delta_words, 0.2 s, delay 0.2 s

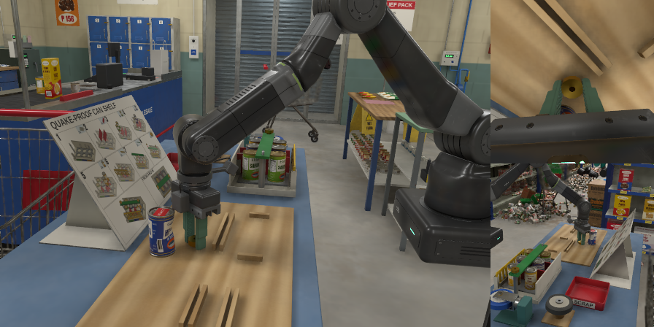R -91 395 734, 0 100 0, 67 0 -74, 29. Base. Camera 419, 1 29 96, 100 -4 0

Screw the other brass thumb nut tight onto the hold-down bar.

R right 12 up 39 away 26 ccw 18 close 29 B500500500
